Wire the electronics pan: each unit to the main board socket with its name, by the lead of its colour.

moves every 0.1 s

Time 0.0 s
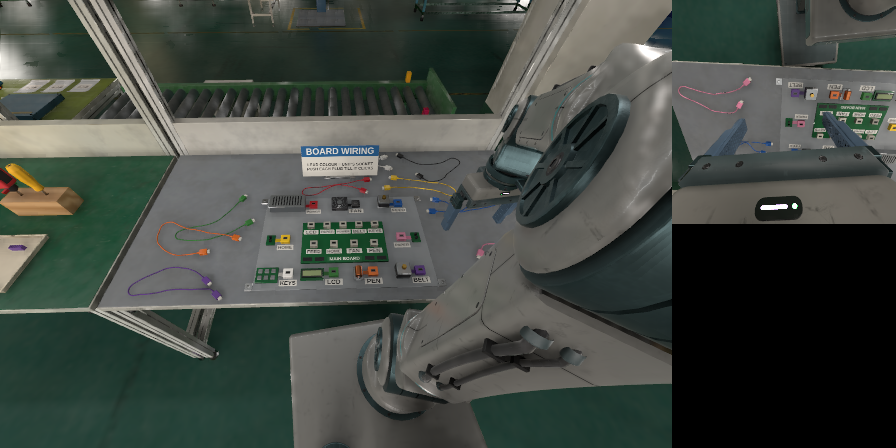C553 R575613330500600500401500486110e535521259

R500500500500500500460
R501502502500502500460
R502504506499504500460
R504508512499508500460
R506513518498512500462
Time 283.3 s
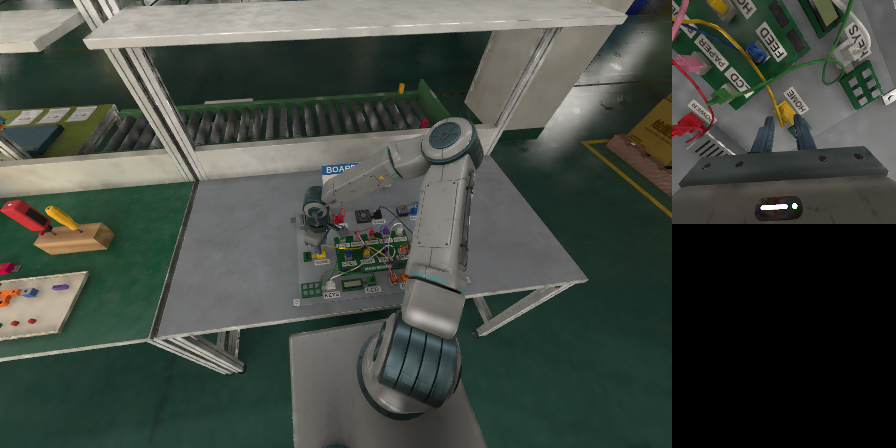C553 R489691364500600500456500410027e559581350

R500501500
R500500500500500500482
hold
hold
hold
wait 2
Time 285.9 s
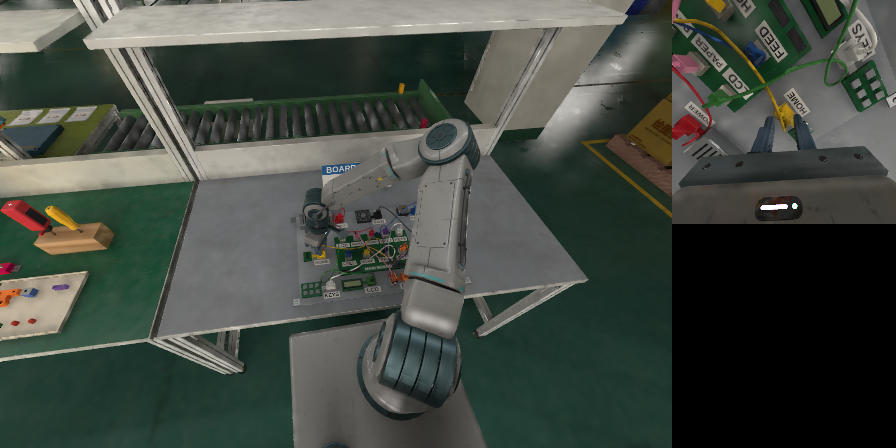C553 R489693364501600499456500410027e558582351

hold
R500498500
R500493500
R500486500
R501478499
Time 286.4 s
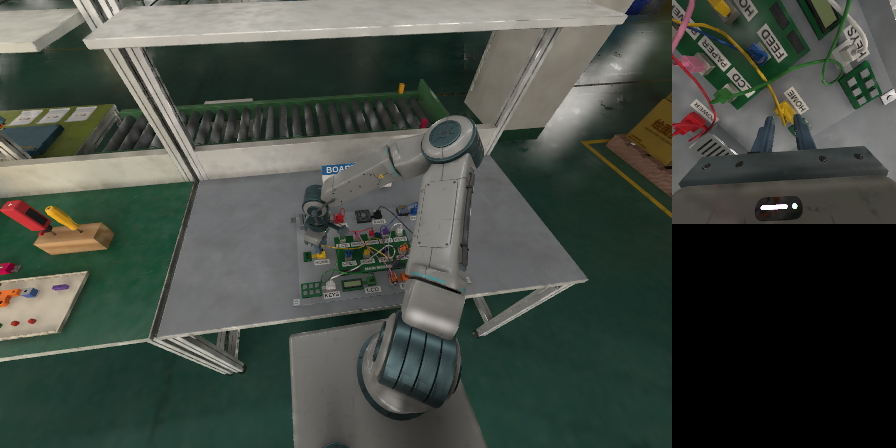C553 R489689364501600499456500410027e559580350

R503471498
R507466497e514480485
R512464494500500500540
R519465491500500500540
R524468489500500500540
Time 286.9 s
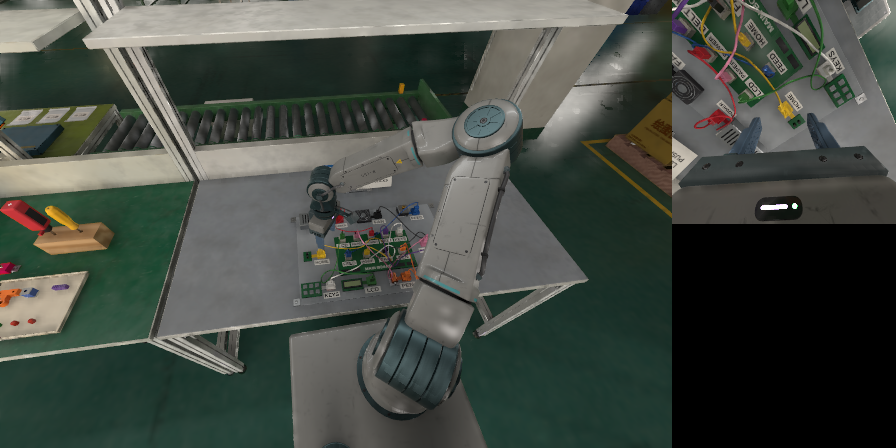C553 R494672361501600500456500410065e566567340

R528471487499500500540
R528476486499500500535
R525483488
R519488490
R514492493
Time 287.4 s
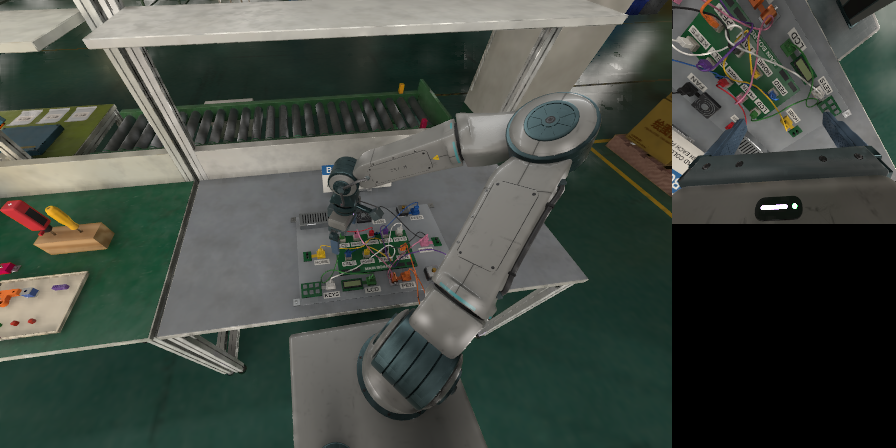C553 R508660354500600500456500410110e578558325

R510495495
R506497497
R504498499
hold
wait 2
R500500500
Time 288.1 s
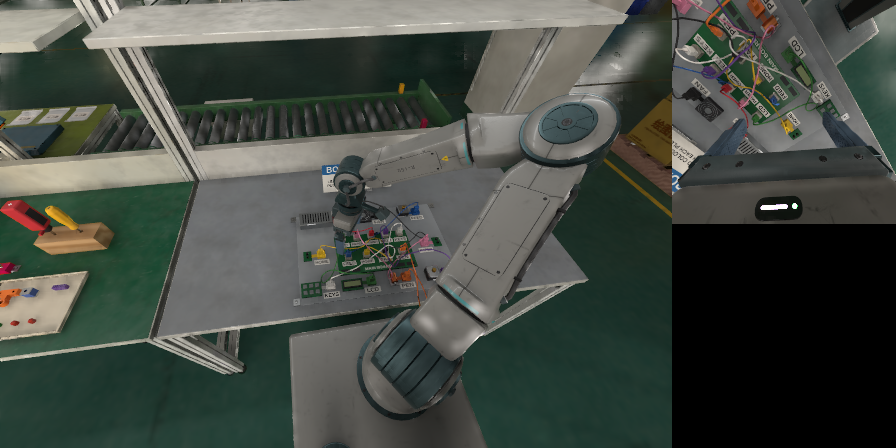C553 R511658353501600499456500410110e581556322

hold
hold
R505500499e507504498
R510500497e514507495
R518500496e519507490
R522499496e527513488
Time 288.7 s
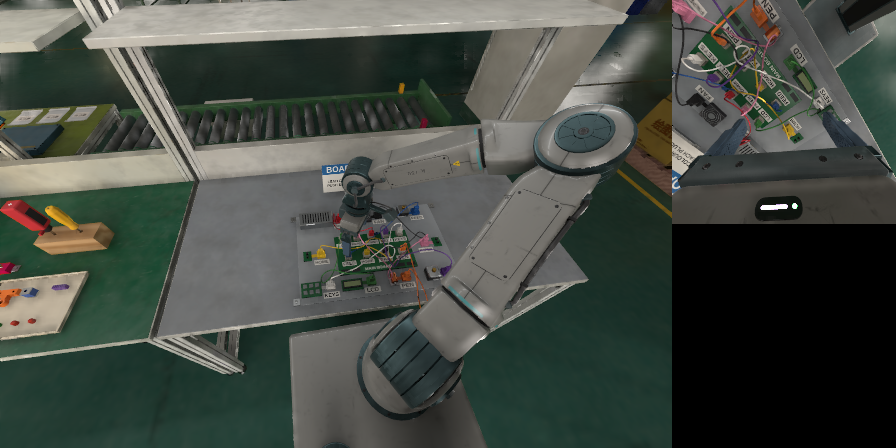C553 R517658352501600499456500410110e586559319

R525499495e535525488
R526500495e540537489
R525501495e541547490
R524500495e538554491
R520500496e530551493
